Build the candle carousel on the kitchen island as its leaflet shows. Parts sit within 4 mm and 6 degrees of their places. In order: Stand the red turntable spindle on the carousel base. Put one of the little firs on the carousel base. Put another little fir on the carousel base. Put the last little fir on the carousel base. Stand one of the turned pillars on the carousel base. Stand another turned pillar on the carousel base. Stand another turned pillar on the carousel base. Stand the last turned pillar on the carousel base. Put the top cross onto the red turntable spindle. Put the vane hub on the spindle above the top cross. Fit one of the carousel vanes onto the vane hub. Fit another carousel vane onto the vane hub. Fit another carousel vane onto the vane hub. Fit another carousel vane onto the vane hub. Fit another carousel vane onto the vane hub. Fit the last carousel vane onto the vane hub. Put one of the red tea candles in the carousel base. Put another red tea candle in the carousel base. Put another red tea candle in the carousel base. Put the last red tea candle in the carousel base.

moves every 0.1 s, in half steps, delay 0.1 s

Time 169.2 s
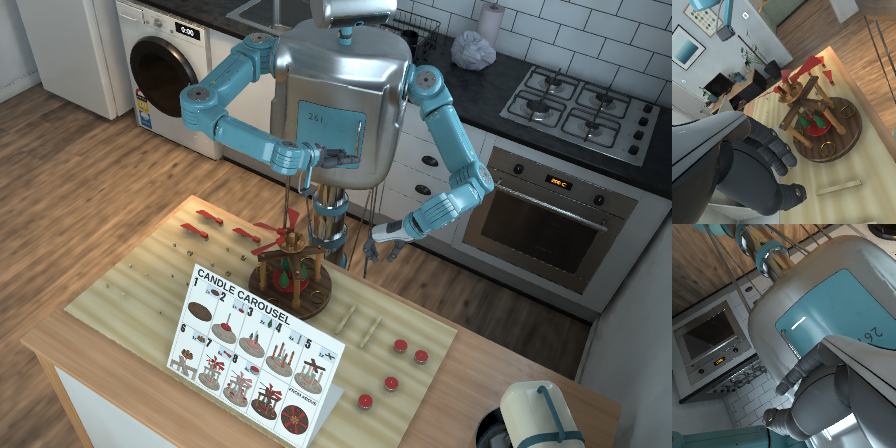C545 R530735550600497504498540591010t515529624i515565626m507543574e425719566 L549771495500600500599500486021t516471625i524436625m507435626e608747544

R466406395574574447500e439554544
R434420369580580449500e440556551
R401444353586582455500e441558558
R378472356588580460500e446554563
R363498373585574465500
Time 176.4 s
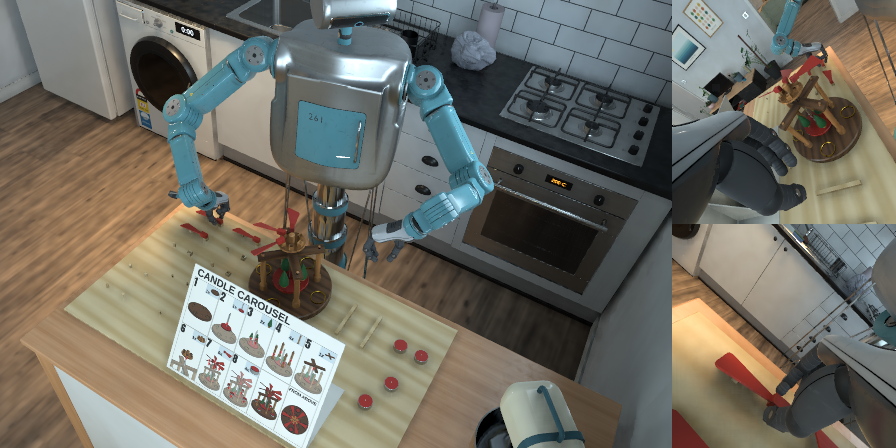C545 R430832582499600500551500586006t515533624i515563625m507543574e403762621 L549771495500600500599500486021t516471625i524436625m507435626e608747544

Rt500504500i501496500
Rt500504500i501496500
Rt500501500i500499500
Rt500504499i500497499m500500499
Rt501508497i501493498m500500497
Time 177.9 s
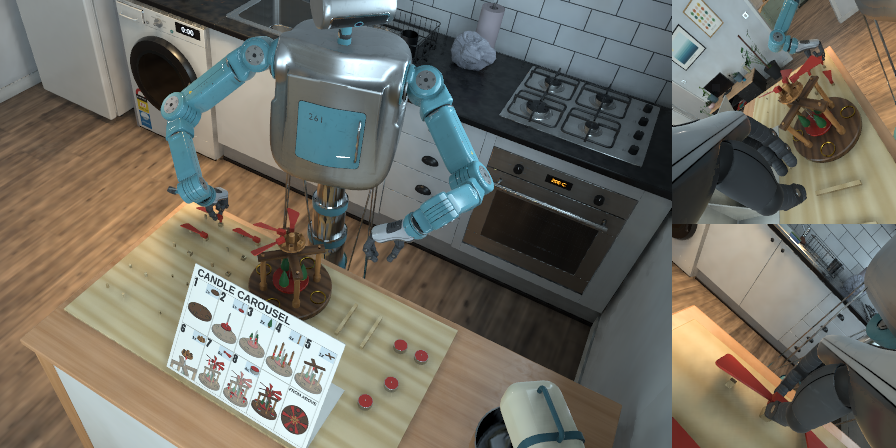C545 R430825581500600500555500583000t515536624i516560625m507544566e401759622 L549771495500600500599500486021t516471625i524436625m507435626e608747544

R528432478500546500500
R536432471500558500500
R542436467501564498500m500501499
R546440464501566498500
R547442462501566498500
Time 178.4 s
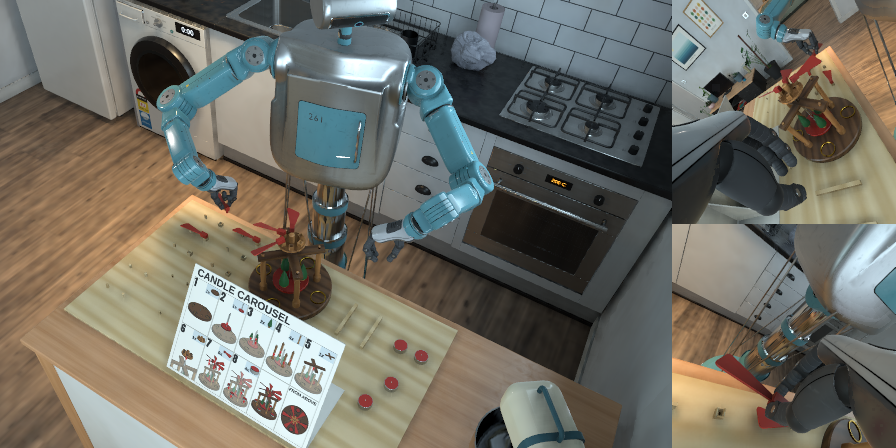C545 R440807573500600500589500546001t515536624i516560625m507544563e398756625 L549771495500600500599500486021t516471625i524436625m507435626e608747544

R546442460500564500500
R547442458500564500500
R547442456501566498500
R547444456501566498500
R546444455500564500500
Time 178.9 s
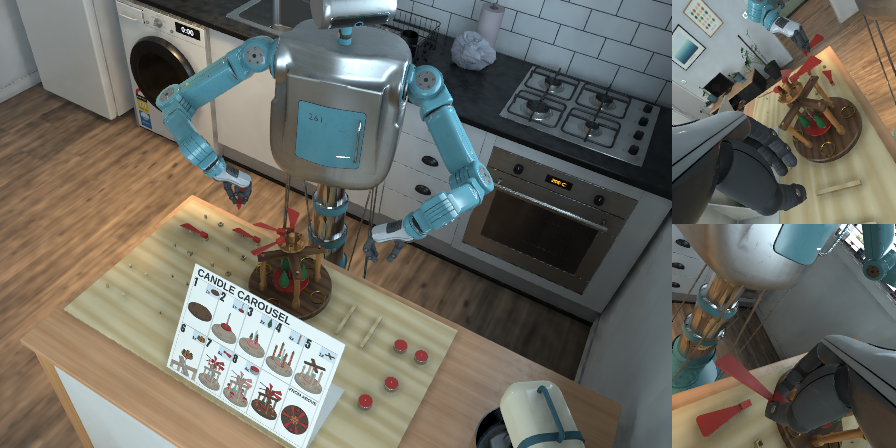C545 R452792562500600501599500488001t515536624i516560625m507545563e398756624 L549771495500600500599500486021t516471625i524436625m507435626e608747544

R546444455500564500500
R546444455498566499500
R548446454498566499500
R547448453501566498500
R548452450501566498500
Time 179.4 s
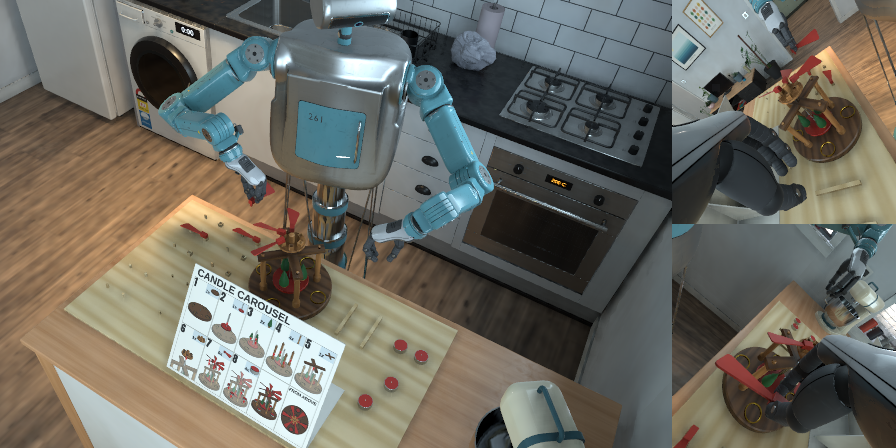C545 R465777550500600501576500435001t515536624i516560625m507545563e403759613 L549771495500600500599500486021t516471625i524436625m507435626e608747544

R549454448500566500500
R552458447500564500500
R554462446498564499500e580510405
R556470443500566500500e589502407
R557480441500566500500e577476408
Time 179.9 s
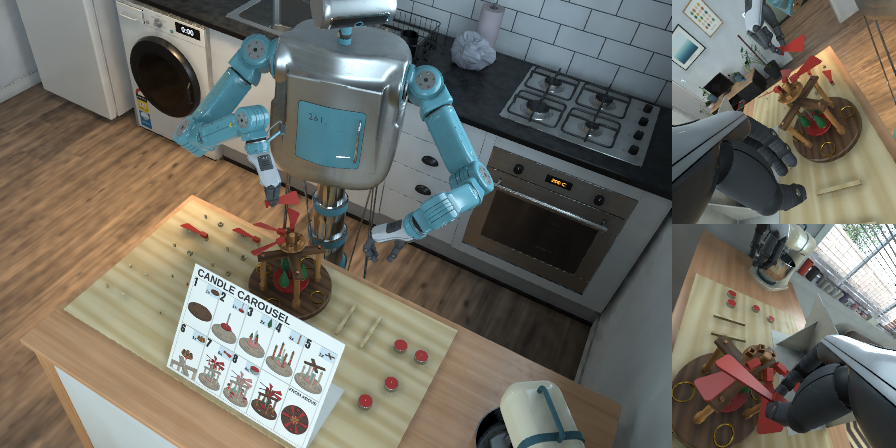C545 R478767536501600501527501404001t515536624i516560625m507545563e421761589 L549771495500600500599500486021t516471625i524436625m507435626e608747544

R559492442499564502500e561452414
R557502441499564502500e558442419
R557512441500566500500e565442429
R555522444500564500500e570448441
R547532453497556501500e561458456
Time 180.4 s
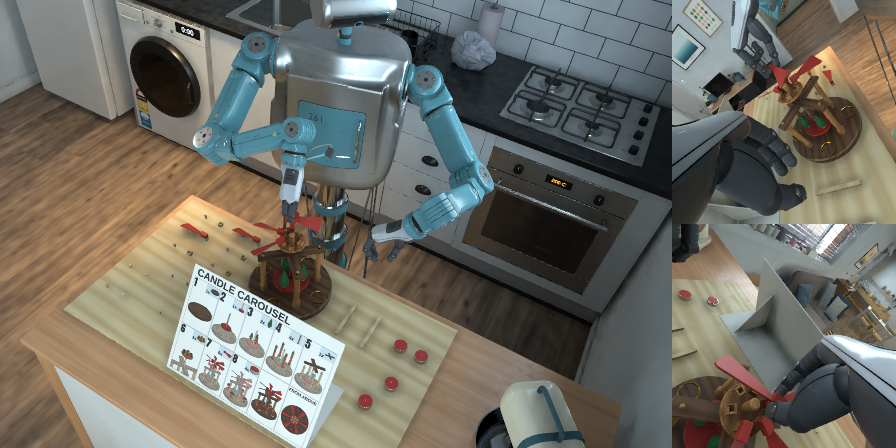C545 R495769519500600501464501407001t515536624i516560625m507545563e438748569 L549771495500600500599500486021t516471625i524436625m507435626e608747544

R534540465498544499500e548470470
R518542480498524499500e523482484
R507538490e503488495
R501524498e496494500
R500508500501500498500
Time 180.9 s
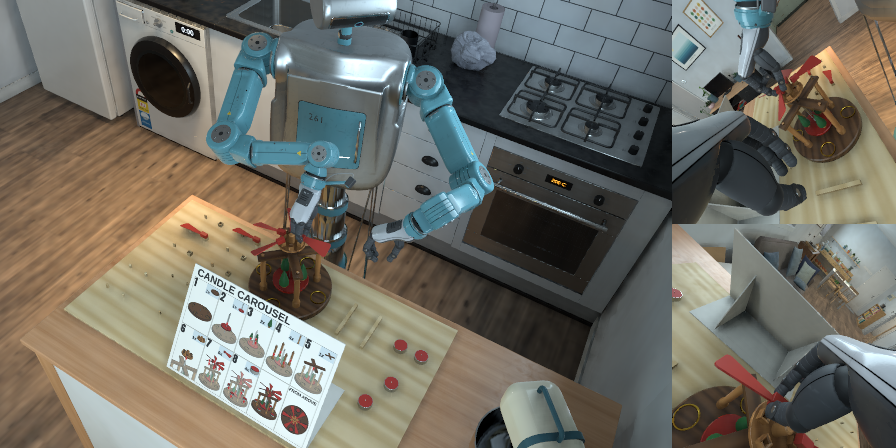C545 R498778515500600500450500414001t515536624i516560625m507545563e444743565 L549771495500600500599500486021t516471625i524436625m507435626e608747544

hold
hold
R501500503493500497500
R501498507486500493500t502507498e478500505
R500498509484498492500
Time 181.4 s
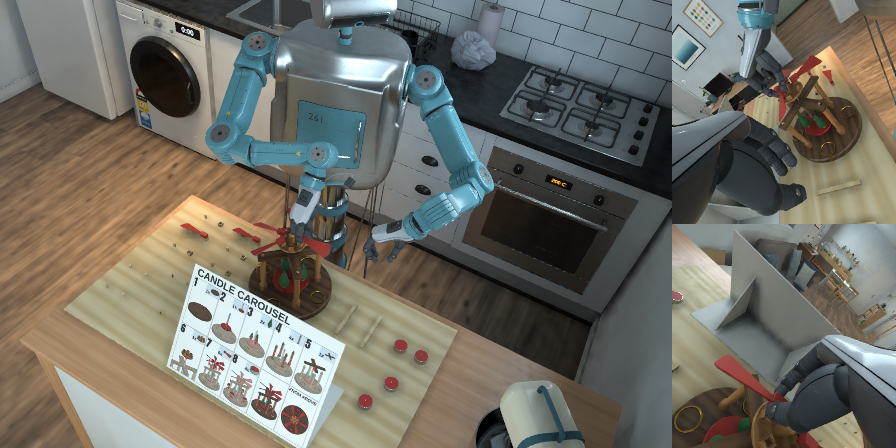C545 R499778516503600495449497414001t515536624i516560625m507545563e443743566 L549771495500600500599500486021t516471625i524436625m507435626e608747544

R501498507486498491500e476494504
hold
hold
hold
R500502500500496500500
R499508502501492503500
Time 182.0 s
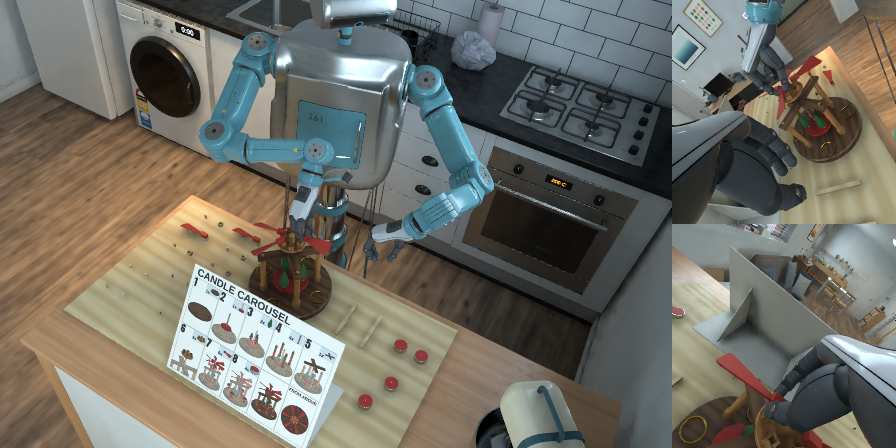C545 R499777516507599489451494413001t516536624i516560625m507545563e439742566 L549771495500600500599500486021t516471625i524436625m507435626e608747544

R497512501501492503500
R500510500
R500510500500498500500
R500512500
R498512499
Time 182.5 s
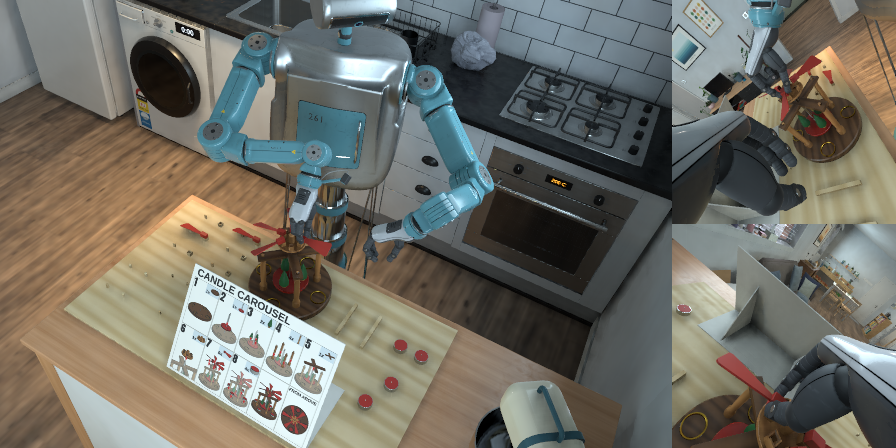C545 R499780517506599490455494411001t516536624i516560625m507545563e438743567 L549771495500600500599500486021t516471625i524436625m507435626e608747544

R500510500
R500508500
hold
hold
hold
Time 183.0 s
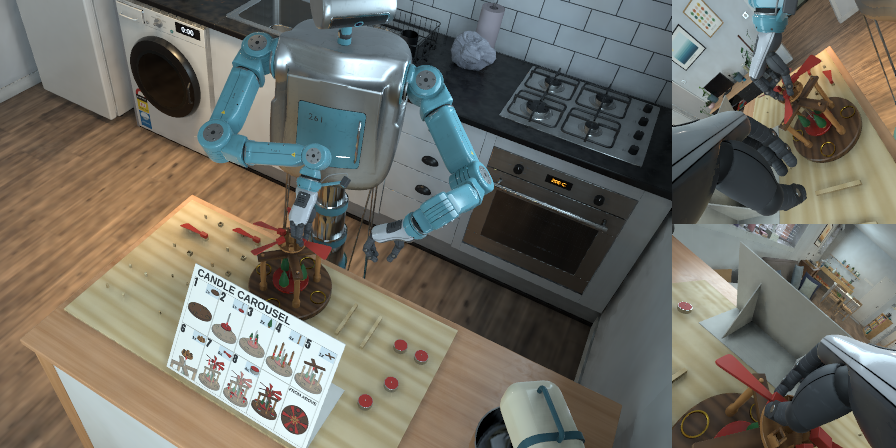C545 R499782517506599490455494411001t516536624i516560625m507545563e438744567 L549771495500600500599500486021t516471625i524436625m507435626e608747544

Rt500504499i501496499
Rt499500500i500499500
Rt500499500i500501500
Rt500498500i499502500
Rt501498500i500502500
Rt501497500i500503500
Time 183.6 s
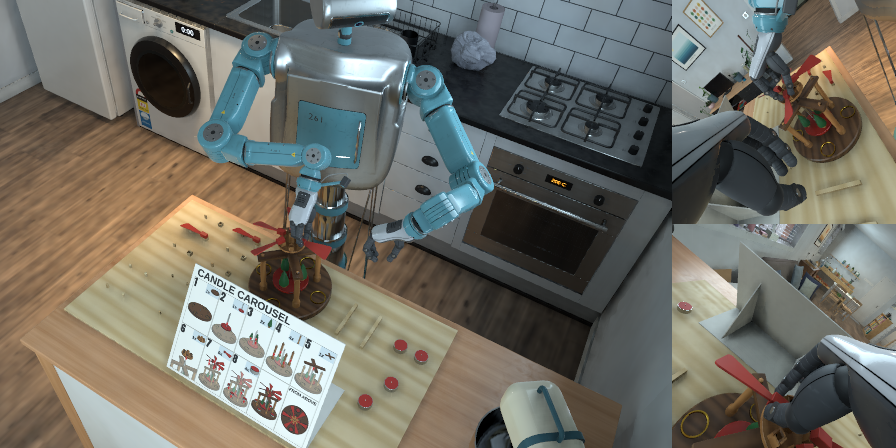C545 R499782517506599490455494411005t516534625i515562626m507545563e438744567 L549771495500600500599500486021t516471625i524436625m507435626e608747544

Rt500495500i500503500m500500502
Rt499496500i500501500m500498504
Rm499499507
Rm499500504
Rm500500503
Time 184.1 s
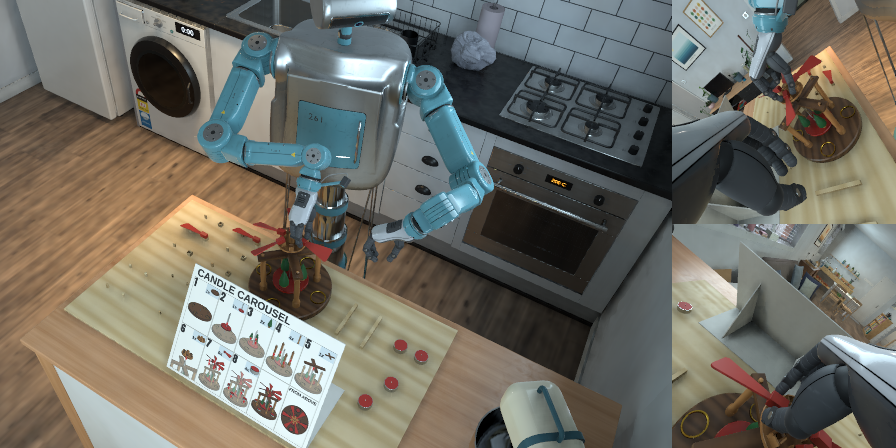C545 R499782517506599490455494411009t516530625i515564626m506543569e438744567 L549771495500600500599500486021t516471625i524436625m507435626e608747544

Rm500500502
hold
Rm500500502
Rm500500502
R500496500t500498500i500502500m500500502
R500480500t500497500i500503500m500500502
R494462504m500500502
R472452513
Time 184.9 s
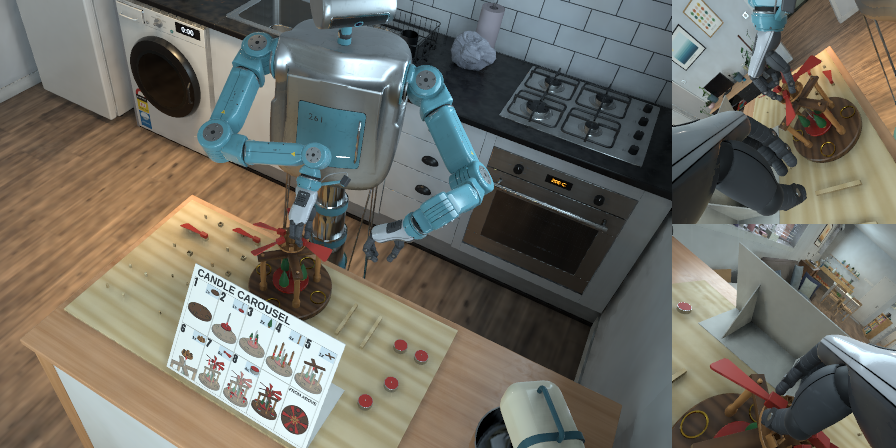C545 R499779517506599490455494411012t515528625i516566626m506543573e438743567 L549771495500600500599500486021t516471625i524436625m507435626e608747544

R444454524502502501500e448476511
R414466537504502502500e423482527
R397480544504502502500e408488545
R389500547505502503500e403496560
R389516547e402498575
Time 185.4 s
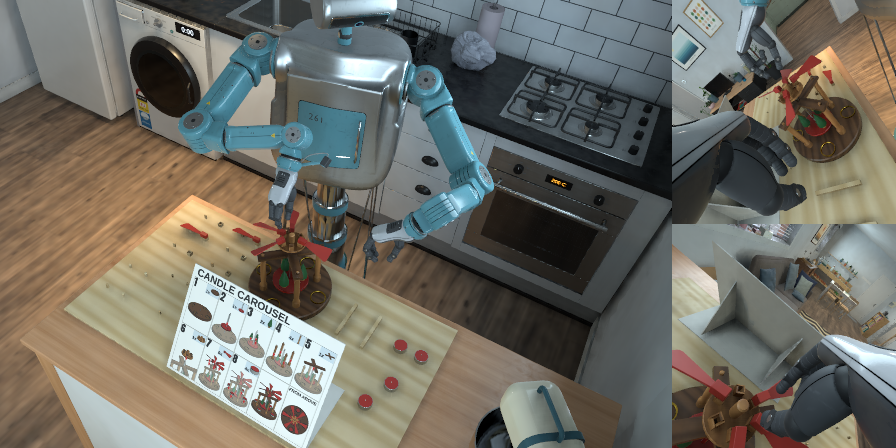C545 R479770525505599491453495412014t515527625i516567626m506543574e418739576 L549771495500600500599500486021t516471625i524436625m507435626e608747544

R393536549505502504500
R398548547
R404562547504502502500
R411570548504502502500
R419578550504502502500
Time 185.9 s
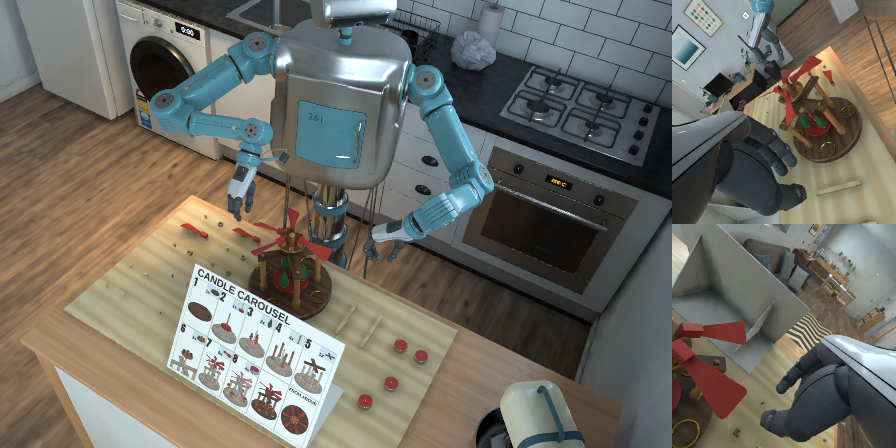C545 R452782538503600494452496412014t515527625i516567626m507543574e397740601 L549771495500600500599500486021t516471625i524436625m507435626e608747544

R425584551504500502500e459490591
R431588551504502502500
R435588553504502502500
R439590558504502502500
R441590558504502502500
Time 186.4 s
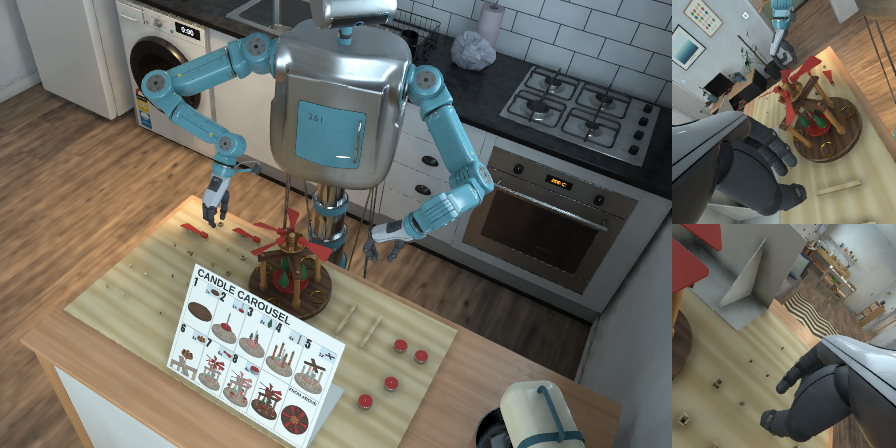C545 R433805551501600497451498413014t515527625i516567626m507543574e390739622 L549771495500600500599500486021t516471625i524436625m507435626e608747544

R448584557
R455574552502502501500
R467556537
R477538525502500501500
R488518512
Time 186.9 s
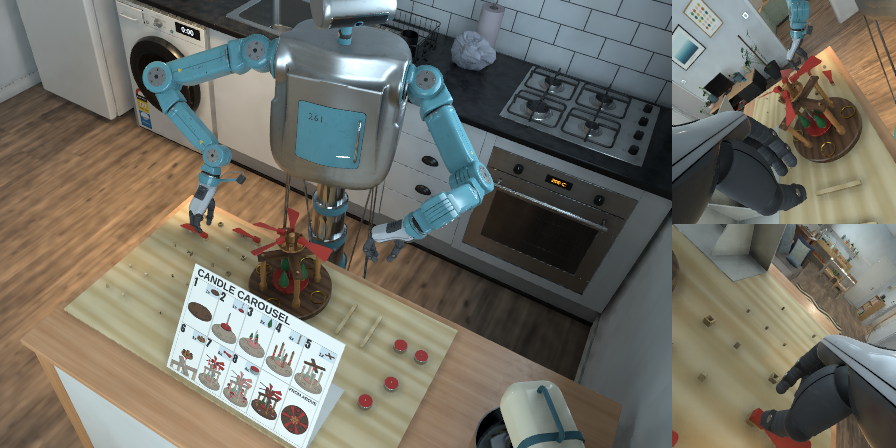C545 R422823564500600499450500413014t515527625i516567626m507543574e389739631 L549771495500600500599500486021t516471625i524436625m507435626e608747544

hold
hold
hold
R503516499499502502500
R503532499499504502500
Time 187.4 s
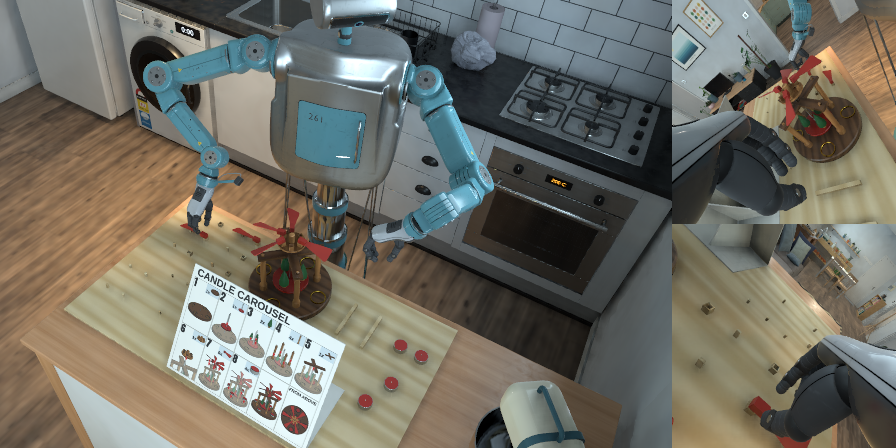C545 R421826565500600500450500413014t515527625i516567626m507543574e389740631 L549771495500600500599500486021t516471625i524436625m507435626e608747544

R502536501500504500500
R500528500
R500516500
hold
hold
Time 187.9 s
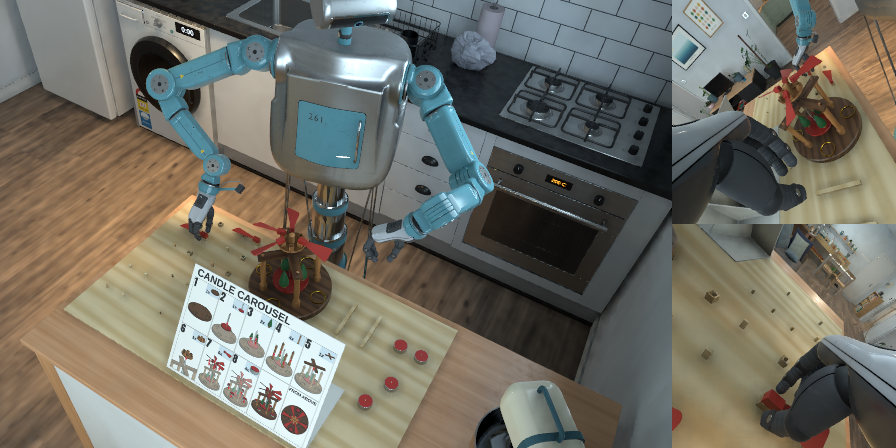C545 R421832565500600500448500414014t515527625i516567626m507543574e391743630 L549771495500600500599500486021t516471625i524436625m507435626e608747544

R500500500
hold
Rt500507500i500494500
hold
Ri500494500
Rt499505500i500493500
Rt499505500i500494500
Rt500505500i501493500
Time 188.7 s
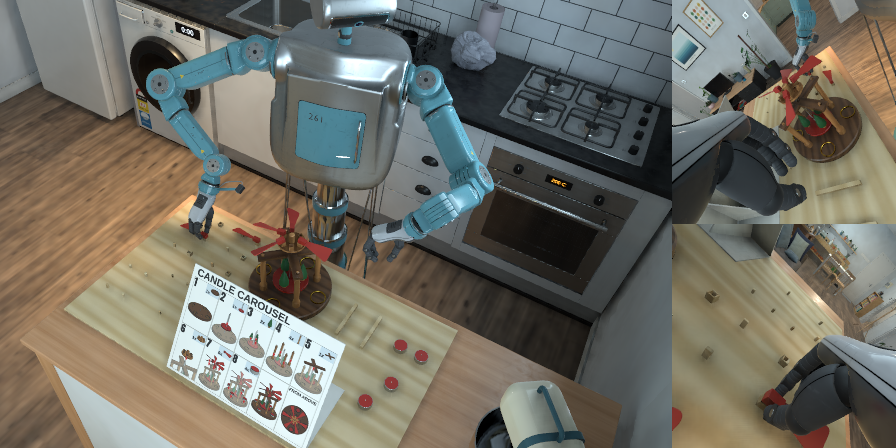C545 R421832565500600500448500414003t515534625i515560626m506543574e391744630 L549771495500600500599500486021t516471625i524436625m507435626e608747544

Rt501504498i501495498
Rt501508497i501491496m500500498
Rt501509497i501491496m500500497
Rt501511497i502490497m500500497
Rt501510497m500500497
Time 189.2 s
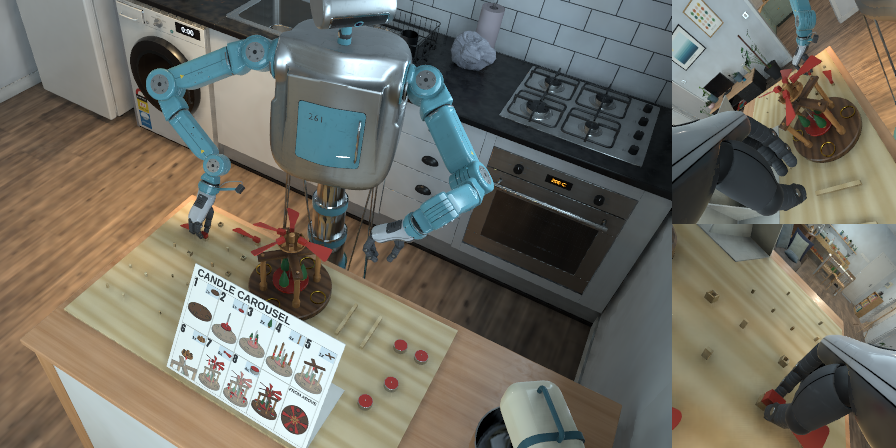C545 R421832565500600500448500414001t515534625i516558626m507543572e391744630 L549771495500600500599500486021t516471625i524436625m507435626e608747544

R500496500m500500497e498494495
R500480500
R502460496500498500500m500500497
R511442490500488500500
R522428482500474500500m500500497
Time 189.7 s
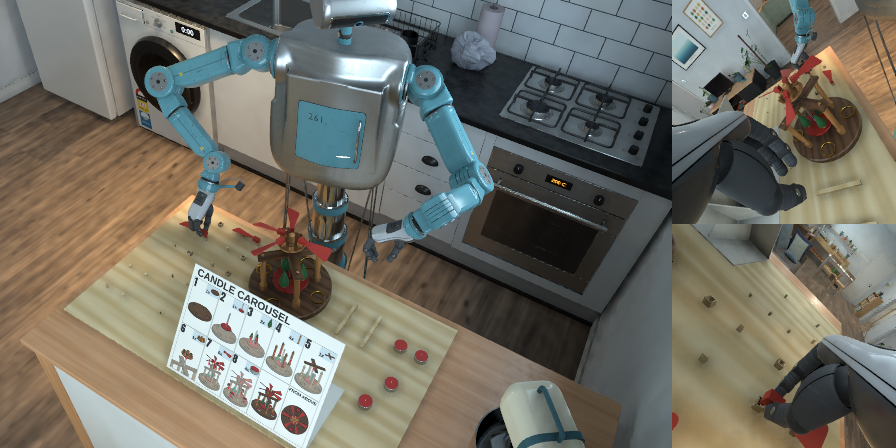C545 R421826565500600500450500414001t515535624i516558626m507543568e389739631 L549771495500600500599500486021t516471625i524436625m507435626e608747544

R539418470500458500500
R551414458500444500500m500500497
R563414452502436501500
R567414452501434498500
R568414450501436498500m500501499
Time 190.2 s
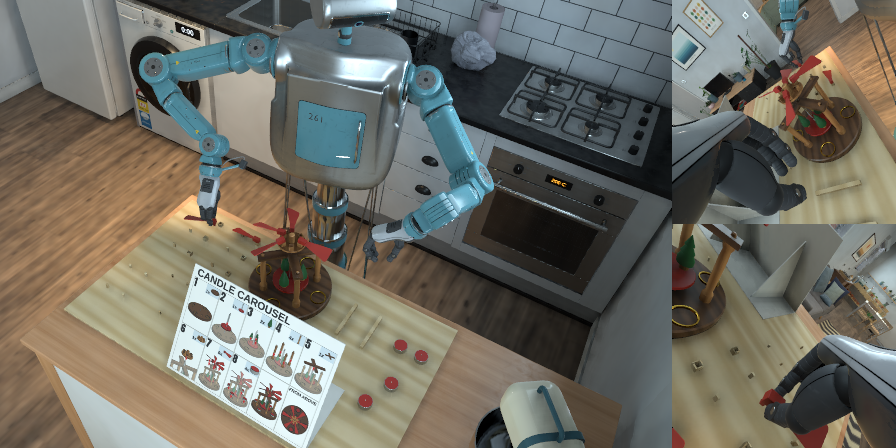C545 R434805555499600500493500400001t515535624i516558626m507543564e387731628 L549771495500600500599500486021t516471625i524436625m507435626e608747544

R568414450500436500500e500474449
R566414450500434500500
R567416448501434498500
R568420446501436498500
R569422444500436500500
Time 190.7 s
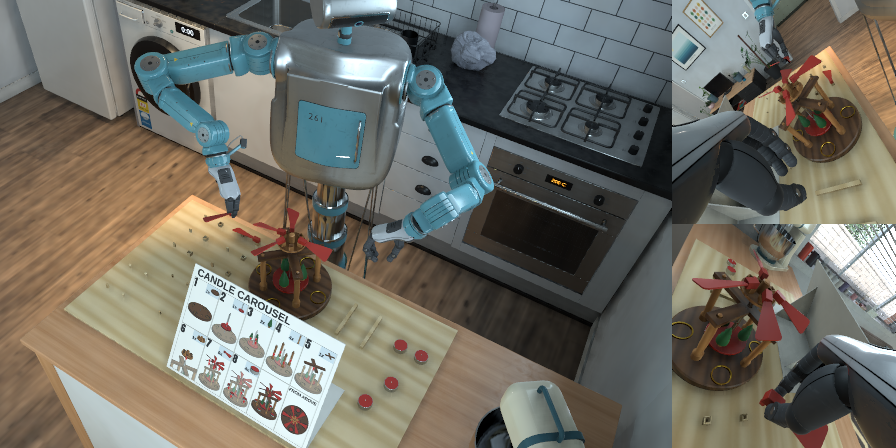C545 R452782542500600500549500413002t515535624i516558626m507544563e389725611 L549771495500600500599500486021t516471625i524436625m507435626e608747544

R573430440500436500500
R579440436503436499500
R585458434501434498500
R590476432500434500500
R590500432500436500500
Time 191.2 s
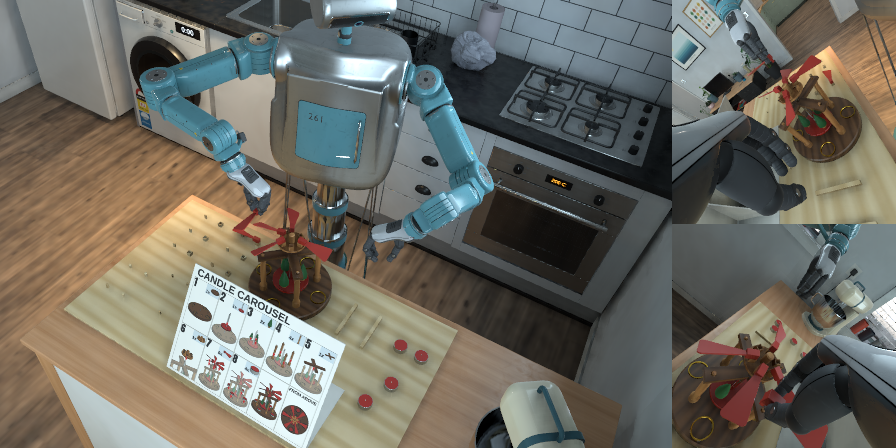C545 R472767525500600500589500455002t515535624i516558626m507544563e404723583 L549771495500600500599500486021t516471625i524436625m507435626e608747544

R588518436498440499500
R572536450498448499500
R553544463498460499500t502509498m500501499
R528544478497478501500e550512475
R511538492
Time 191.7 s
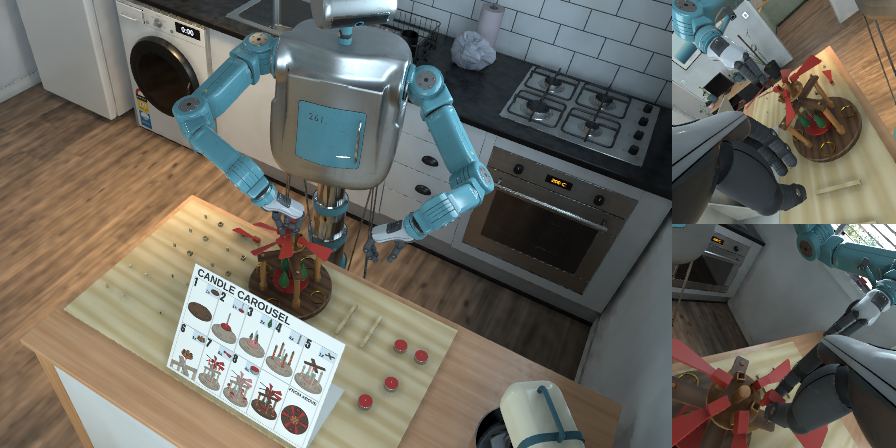C545 R491775512500600501600500501002t516535625i516558626m507545563e428728566 L549771495500600500599500486021t516471625i524436625m507435626e608747544

R501522498
R500510500
hold
hold
hold
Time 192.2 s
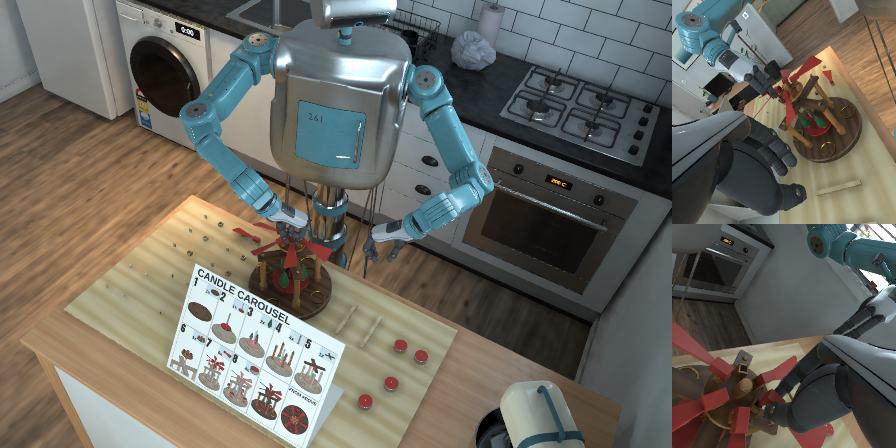C545 R492778511500600500600500501002t516535625i516558626m507545562e428729566 L549771495500600500599500486021t516471625i524436625m507435626e608747544

R497500501497500496500
R496502505490500493500
R497506505488502492500
R497508505
R499510502
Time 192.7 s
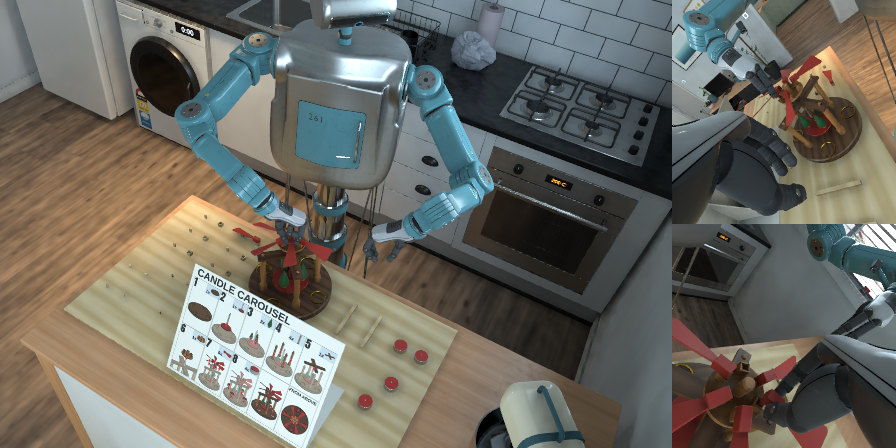C545 R491779512504600494600496500002t516535625i516558626m507545562e424731569 L549771495500600500599500486021t516471625i524436625m507435626e608747544

R500512500
R500512500
R500512500
R500508500
R500504500
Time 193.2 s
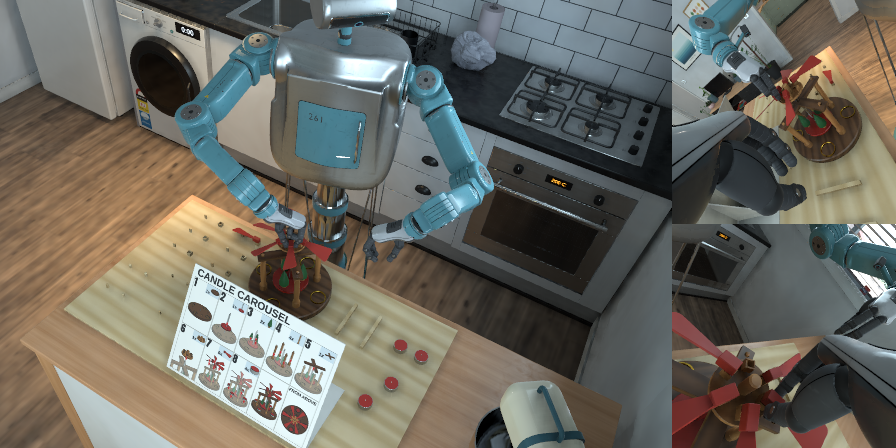C545 R491782512504600494600496500002t516535625i516558626m507545562e424733569 L549771495500600500599500486021t516471625i524436625m507435626e608747544

hold
hold
Ri501491497
Rt501504499i500496499
Rt500499500i500501500
hold
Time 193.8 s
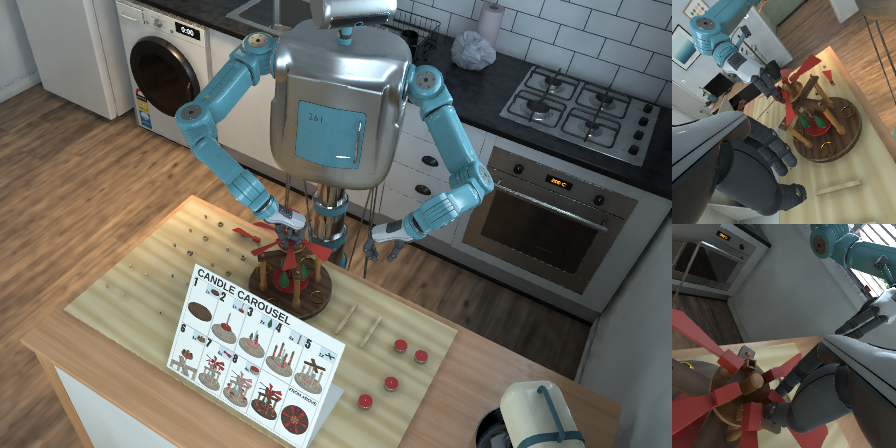C545 R491782512504600494600496500003t516534625i516558626m507545562e424733569 L549771495500600500599500486021t516471625i524436625m507435626e608747544

Rt500498500i500501500
Rt500498500i500502500
Rt500497500i500503500
Rt500495499i499506499m500500502
Rt500497499i499504499m500497505
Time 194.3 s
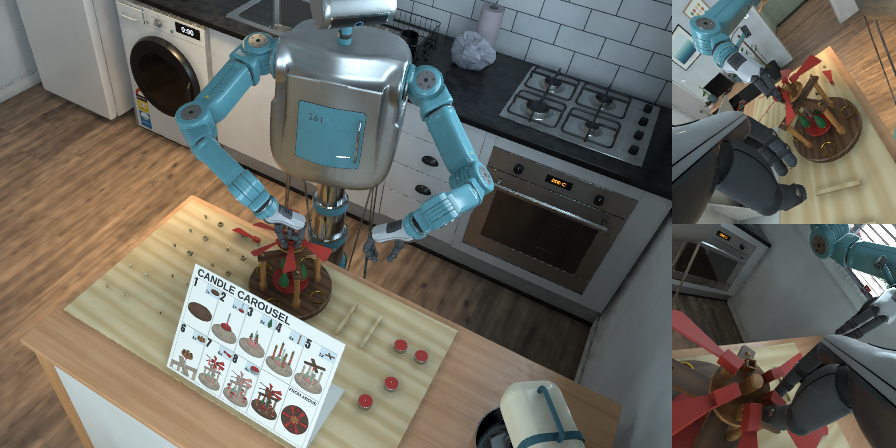C545 R491782512504600494600496500008t516531625i516561626m507545562e424733569 L549771495500600500599500486021t516471625i524436625m507435626e608747544

Rm500499506
Rm500499508
Rt500501500
Rm499500505
hold
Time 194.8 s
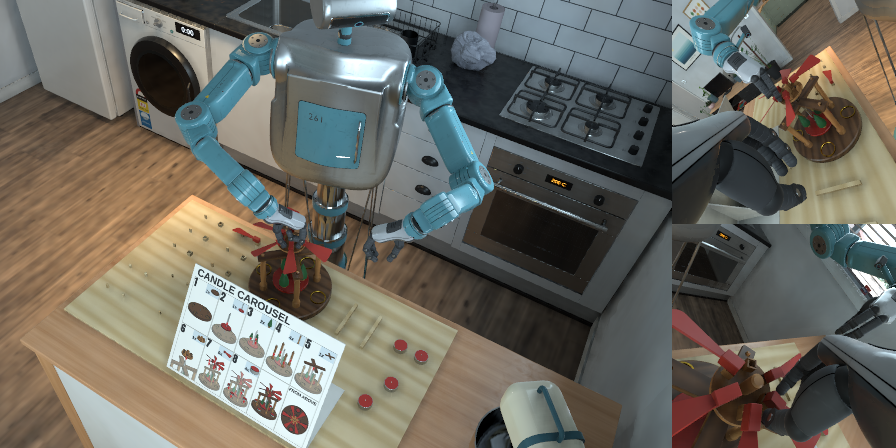C545 R491782512504600494600496500011t516529624i515565625m507543572e424733569 L549771495500600500599500486021t516471625i524436625m507435626e608747544

Rm500500502
Rm500500501
R500496500t500497500i500502500
R499478502
R494458508500496500500
R480452533502486501500
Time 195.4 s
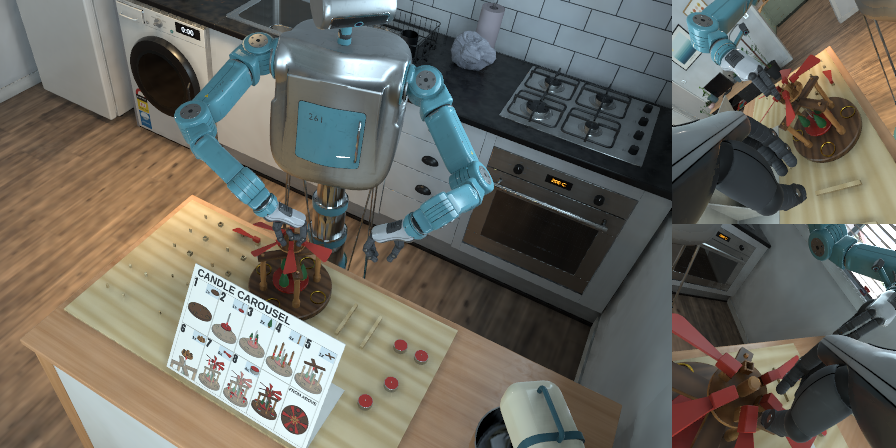C545 R491778513504600494600496501013t516527624i515566625m506543574e423731569 L549771495500600500599500486021t516471625i524436625m507435626e608747544

R464456561502476501500
R450474587502466501500
R441496605504460502500e437498550
R441522609504458502500e442506552
R445542607504456502500e450516554
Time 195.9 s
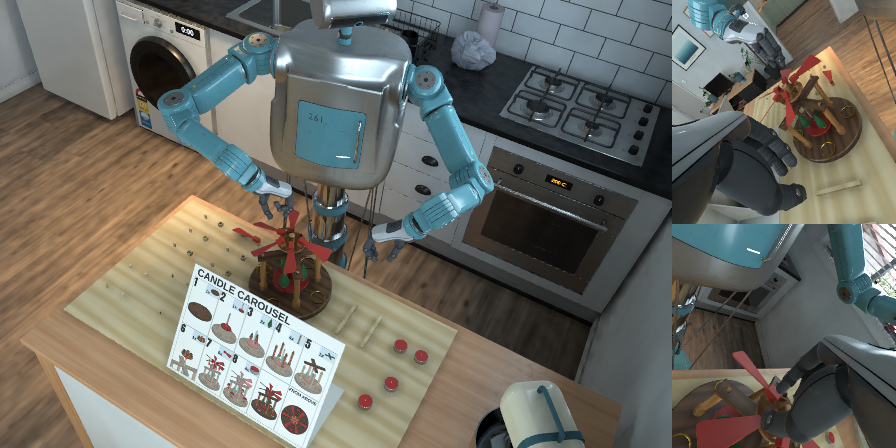C545 R477774538504600496594498534014t516526624i515567625m506543574e409729580 L549771495500600500599500486021t516471625i524436625m507435626e608747544

R451564598504456502500e464528547
R455580589503458504500e473532543
R461596577503458504500e486536533
R465606563503458504500e498538523
R471614548503458504500e511542510
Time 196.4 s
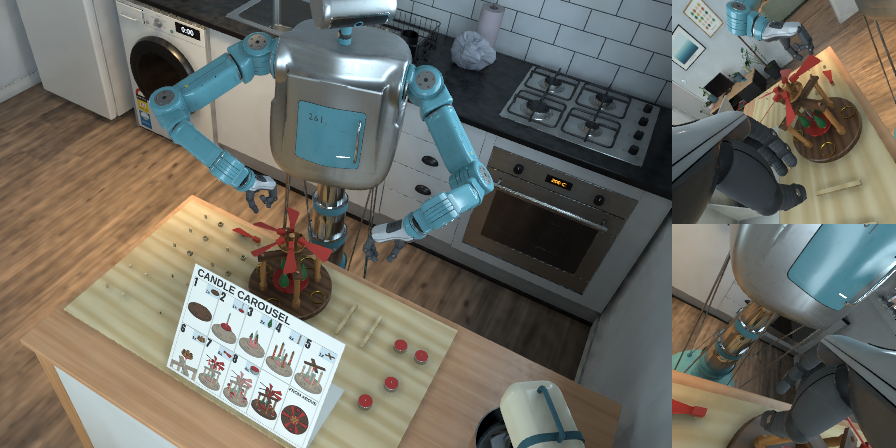C545 R467795557503600499577499564014t516526624i515567625m506543574e403738590 L549771495500600500599500486021t516471625i524436625m507435626e608747544

R476616537503458504500e520544501
R482612525501462503500e528544491
R486602515499466502500e532538489
R491576509499474502500
R493548506499484502500
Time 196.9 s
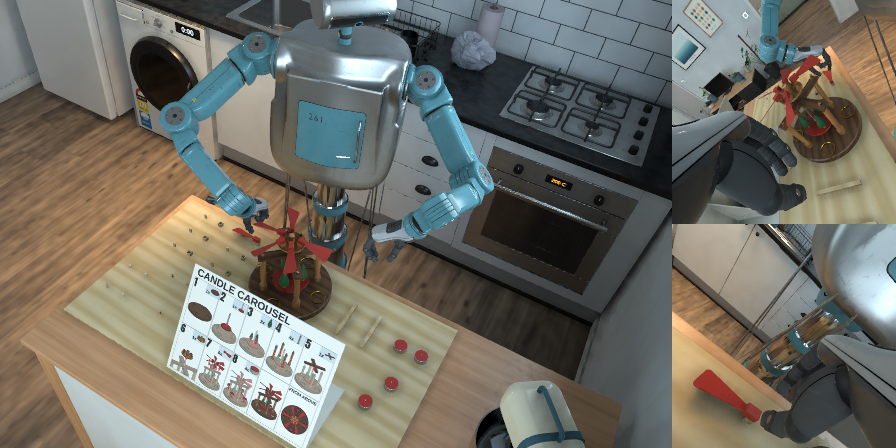C545 R462822563501600500553499585014t516526624i515567625m506543574e409748589 L549771495500600500599500486021t516471625i524436625m507435626e608747544

R496524503499492502500
hold
hold
R500502500
R498516499499504502500
R499530502
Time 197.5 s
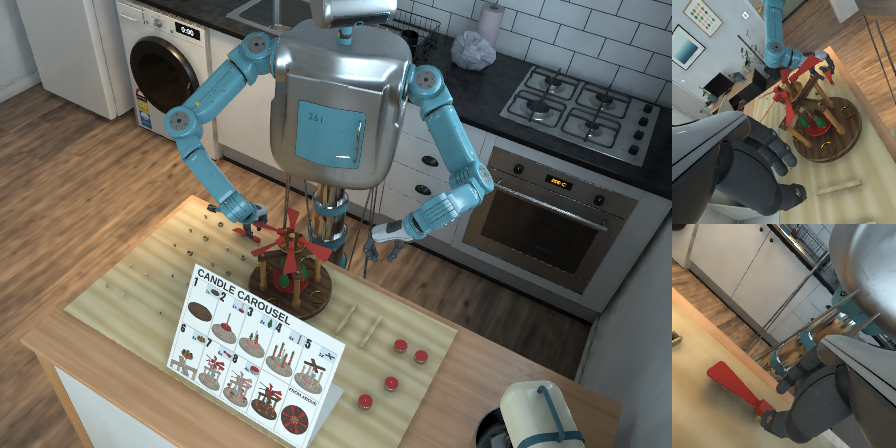C545 R461826563500600500550500587014t516526624i515567625m506543574e411750589 L549771495500600500599500486021t516471625i524436625m507435626e608747544

R499532502
R500528500500502500500
R500516500
hold
hold
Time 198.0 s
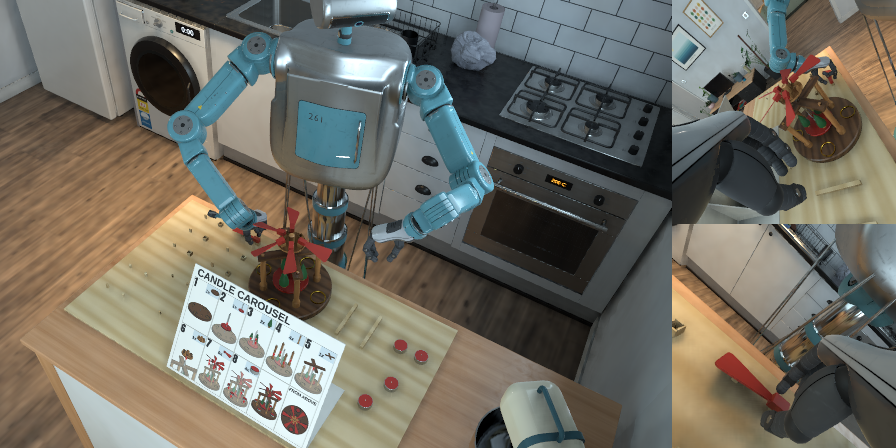C545 R461832564500600500552500586014t516526624i515567625m506543574e413753589 L549771495500600500599500486021t516471625i524436625m507435626e608747544

Rt500503500i500498500
Rt500505500i500495500
hold
Rt499504500i500495500
Rt499504500i500495500
Ri500495500
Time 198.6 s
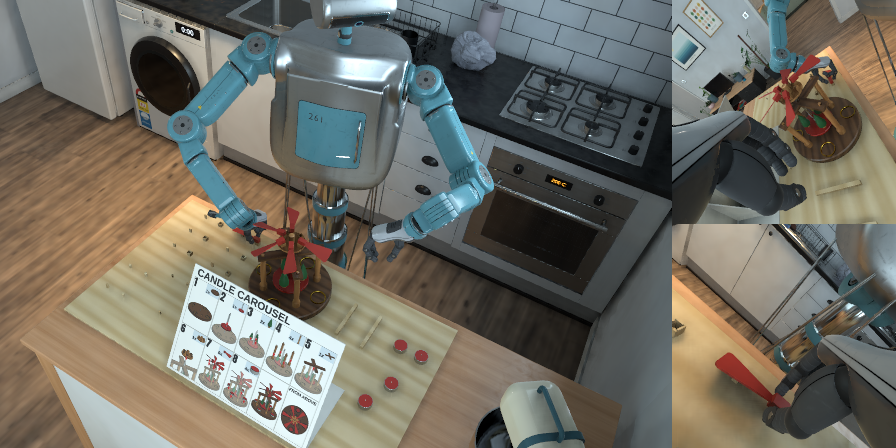C545 R461832564500600500552500586006t515532624i516561626m506543574e413752589 L549771495500600500599500486021t516471625i524436625m507435626e608747544

Rt500504500i500495500
Rt501500500i500498500
Rt501504499i501495498m500500499
Rt501507498i502491497m500500497
Ri501492497
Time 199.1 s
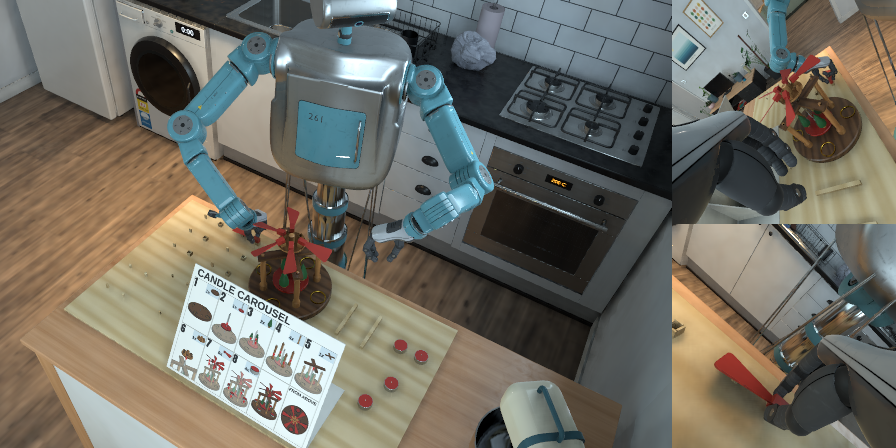C545 R461832564500600500552500586003t515533624i516558626m506544574e413752589 L549771495500600500599500486021t516471625i524436625m507435626e608747544

Rt500509498i501492498m500500497
Rm500500497
Rt501508498m500500497
Rm500500497
hold
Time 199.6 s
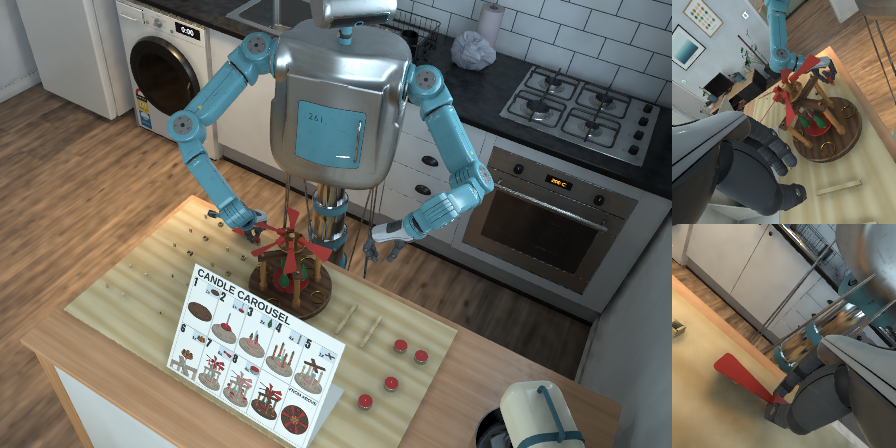C545 R461832564500600500552500586002t515534624i516558626m506544568e413752589 L549771495500600500599500486021t516471625i524436625m507435626e608747544

R500490500m500500497
R500472500
R502452496500506500500
R504436495500518500500m500500497
R507424490500534500500
